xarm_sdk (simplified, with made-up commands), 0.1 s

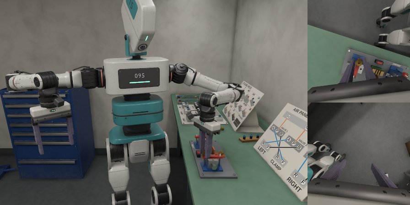R 345 -369 209, 0 0 -100, 44 -90 0, 100. L 362 258 90, 0 0 -100, -98 -19 0, 31. Base. Camera 1150 -167 602, -93 22 -29, 23 97 -2
right.set_servo_cartesian([345.3, -369.1, 208.6, 180.0, 0.1, 25.9])
right.set_gripper_position(665)
left.set_servo_cartesian([361.7, 258.0, 90.3, -179.8, -0.3, -78.8])
left.set_gripper_position(207)
base.move(0.0, 0.0, 0.0)

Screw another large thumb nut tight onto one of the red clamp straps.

left.set_servo_cartesian([361.1, 257.8, 89.8, -179.9, -0.3, -74.7])
left.set_gripper_position(94)
base.move(0.1, 0.0, 0.0)
